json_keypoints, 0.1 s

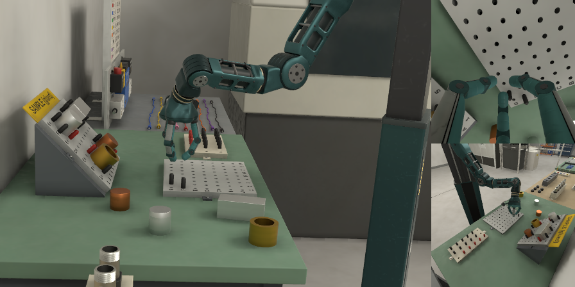R 424 295 79, 0 0 -100, -86 51 0, 24, tips 0 -21 152, 17 10 152, -17 10 152. Base. Camera -238 1686 499, 36 -90 -24, -92 -38 6
{"arm": {"points": [423.3, 294.4, 199.2, 442.6, 283.5, 79.2, 404.9, 306.0, 79.2], "thumb": [0.0, -20.6, 152.0], "index": [17.4, 10.0, 152.1], "middle": [-17.5, 10.1, 151.9]}, "base": [0.0, 0.0, 0.000]}

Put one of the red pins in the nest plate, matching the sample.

{"arm": {"points": [438.5, 244.0, 199.1, 457.6, 232.8, 79.2, 420.1, 255.1, 79.1], "thumb": [0.0, -20.5, 152.1], "index": [17.7, 10.2, 151.7], "middle": [-17.4, 10.2, 151.4]}, "base": [0.1, 0.0, 0.000]}
